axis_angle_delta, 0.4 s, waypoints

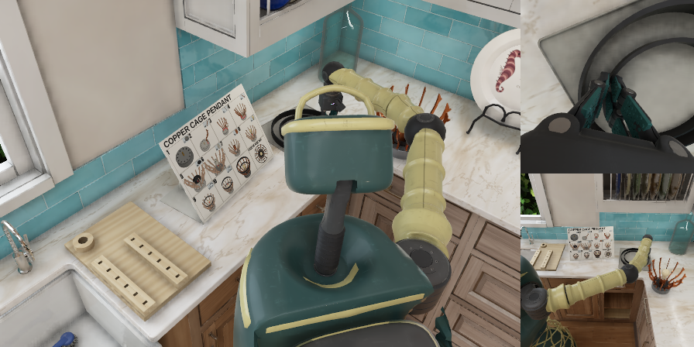R 985 -393 32, -1 -1 -100, 8 100 -1, 7. Base. Camera -444 258 1143, 72 -19 -66, -24 -97 1

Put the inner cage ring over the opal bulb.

position: 0.0 0.0 5.0; rotation: 0.99 -0.08 -0.10 0.1; gripper: 0.0
base: 0.0 0.0 0.0
